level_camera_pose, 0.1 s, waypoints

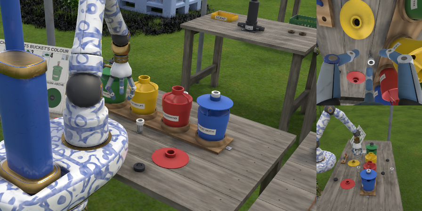R -124 717 1540, 1 100 0, 84 0 54, 55, tips 0 -35 146, 31 18 146, -31 18 147. Base. Camera 875, 2 44 90, 100 -4 0
R469679635501600500584500554055t500500500i500500500m500500500 B500500500

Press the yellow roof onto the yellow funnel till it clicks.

R455691635500600500591500541056 B500499500
